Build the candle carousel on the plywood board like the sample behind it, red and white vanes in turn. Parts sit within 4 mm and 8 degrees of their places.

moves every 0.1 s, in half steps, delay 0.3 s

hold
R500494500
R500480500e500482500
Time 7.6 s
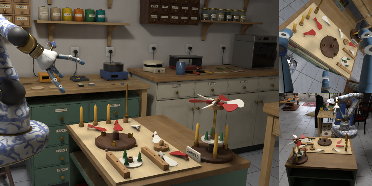C512 R425552581567564537558485420142t500418647i571541647m429541647e329504617

R500464500e500464500
R500458500e500456500
R500462500e500458500
R500470500e500464500
hold
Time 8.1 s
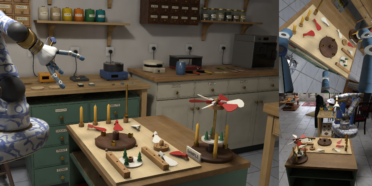C512 R425546581567564537558485420142t500418647i571541647m429541647e328498617

hold
hold
hold
hold
B499498499
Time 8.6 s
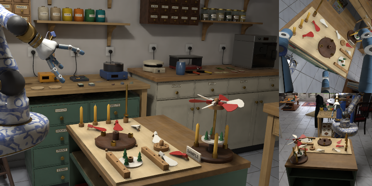C512 R425542581567564537558485420142t500418647i571541647m429541647e328493617

B498492495
B496485491
B493477486
B491470482
B489464478
B488460475
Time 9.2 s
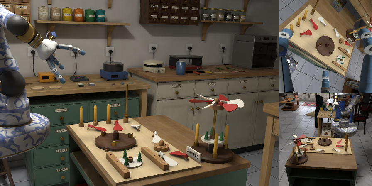C512 R427542574568564535556485418142t500418647i571541647m429541647e332493612

B487457473
B486454472
B485453472
B485453471
B486455472
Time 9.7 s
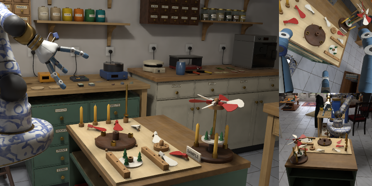C512 R435542549571564529549485414142t500418647i571541647m429541647e342493597

B487458474
B488461477
B490466480
B492473483
B494480487
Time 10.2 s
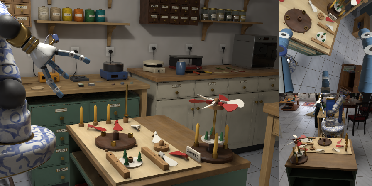C512 R442542514573564521539485409142t500418647i571541647m429541647e356493570

B497488492
B499495497
hold
hold
hold
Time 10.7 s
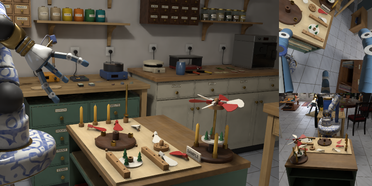C512 R443542501574564518535486408142t500418647i571541647m429541647e360493561

hold
hold
R499502504496496501500t500503500i498499500m502499500
R500502511492492501500t500508500i493496500m507496500
R501504521486484503500t500512500i490494500m510494500
R499508528482478504500t500510500i491495500m509495500
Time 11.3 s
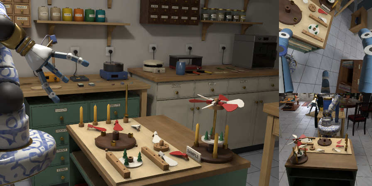C512 R443542502574565518536485408142t500418647i571541647m429541647e360493562

R501510532478474504500t500508500i491495500m509495500
R500510536476470504500t500506500i491495500m509495500
R499510539476468504500t500505500i491495500m509495500
R499510539476468504500t500506500i491495500m509495500e482510502
R500512540478466504500t500507500i491495500m509495500e482510502
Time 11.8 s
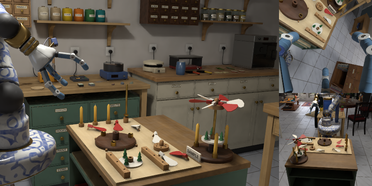C512 R443544508569570520552472419116t500433647i557533647m443533647e355496563

R500512542479466501500t500507500i491494500m509495500e480510497
R499514545479466501500t500508500i490494500m510494500e484510502
R498514547480466503500t500508500i490494500m510494500e490508508
R499516549480464503500t500508500i490494500m510494500e495510510
R499518551482464502500t500508500i489494500m511494500e491510505
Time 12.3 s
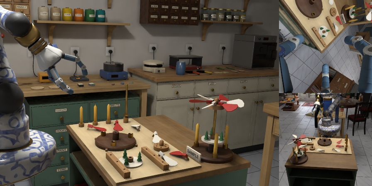C512 R443548519560576524574459447088t500444647i543525647m457525647e350499563

R498518554484464502500t500510500i489494500m511494500e491510505
R499518556485464501500t500512499i489494499m511493499e493512511
R498518558485464501500t500513499i495497499m505497499e496512512
R498520560485462501500t500513500i495497500m505497500e495510510
R498522560487462500500t500512500i496498500m504498500e495508508
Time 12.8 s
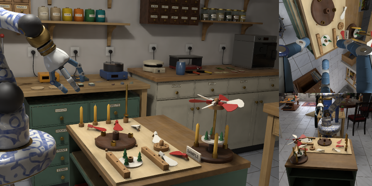C512 R442552532550582527586455478058t500456647i529517647m471517647e348501565

R497522563489462500500t500502500i495497499m505497499e492506501
R497522563489462500500t500512495i481489491m519489491e494506500
R497522563489460500500t500504500i499500500m501500500e498506507
R498522565491460499500t500508498i493496497m507496497e498502501
R496522565493460498500t500496502i508505504m492505504e498500501
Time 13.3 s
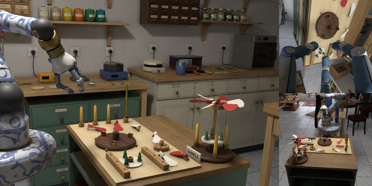C512 R441559550538587531587455518032t500473646i519511646m481511646e346505568

R495522563493460498500t500498502e501496497
R495524563493462498500t500497502i507504503m493504503e502492493
R494524561495460498500e505494496
R493524562497460497500e509490495
R493524562497460497500e511484490
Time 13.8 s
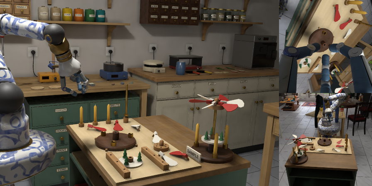C512 R440565567527590535574458553027t500477646i518511646m482511646e346505568

R493526562499460496500e514480485
R490526561499460496500e516480486
R490526561501462496500e521478488
R490526561501462496500e527472482
R489526559501460496500e534468477
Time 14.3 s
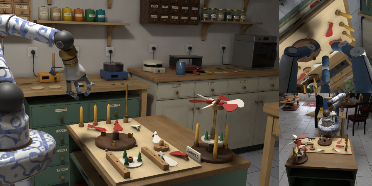C512 R437573584515591538548459578030t500477647i520512647m480512647e349502566

R489526559502460495500e537474485
R489526559505460496500e538480495
R488522555505464496500
R492520548505470496500
R493514534505476496500
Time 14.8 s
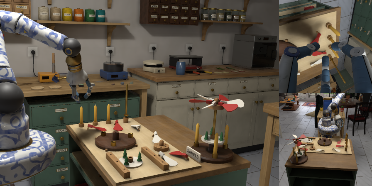C512 R434581600503591542514458590030t500477647i520512647m480512647e358495563

R497510522503484497500
R500504511
hold
hold
hold
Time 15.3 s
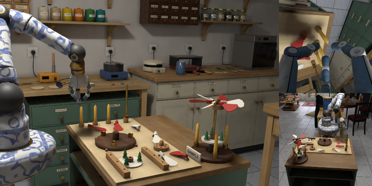C512 R432585610496590544493456589030t500477647i520512647m480512647e363494564

R499510504
R502524510
R504542516
R504554522t500501500i499499500m501499500e517522541
R502554525e513526542
